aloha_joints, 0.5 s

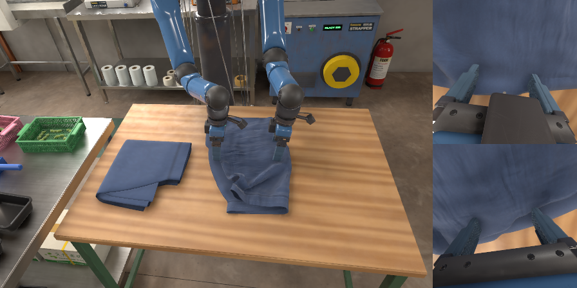R joints -15 22 87 -4 -111 120, 542 -104 21, -2 -7 -100, 96 -28 0, 90. L joints -9 31 73 8 -105 -95, 602 102 26, -4 -14 -99, -96 28 0, 90. Torso joints 632. Base. Camera 1372 -186 786, -74 7 -67, 16 98 -8
[-0.156, 0.548, 1.269, 0.147, -1.833, -1.665, 0.95, -0.267, 0.389, 1.514, -0.065, -1.942, 2.094, 0.96, 0.632, 0.000, 0.000, 0.000]

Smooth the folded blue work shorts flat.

[-0.155, 0.548, 1.269, 0.147, -1.833, -1.665, 0.95, -0.241, 0.419, 1.489, -0.050, -1.960, 2.073, 0.71, 0.632, 0.000, 0.000, 0.000]
